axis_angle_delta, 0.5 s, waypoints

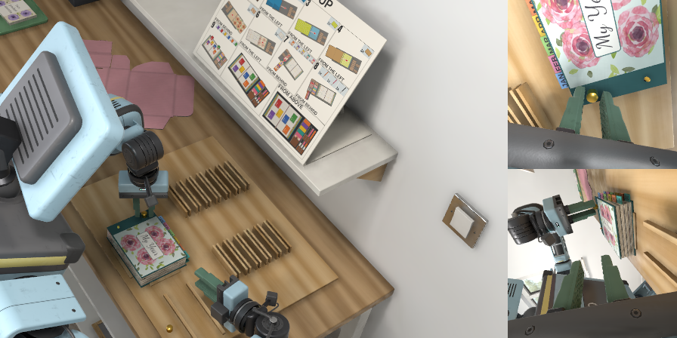R 451 -211 114, -17 97 -15, 0 -15 -99, 24. L 455 53 66, 1 0 -100, -87 50 -1, 21. Base. Camera -64 -922 1380, 45 53 -72, 82 -57 10

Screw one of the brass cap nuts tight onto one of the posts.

right position: 0.0 0.0 0.0
left position: 0.0 0.0 0.0; rotation: 0.01 0.03 -1.00 22.4; gripper: 0.8
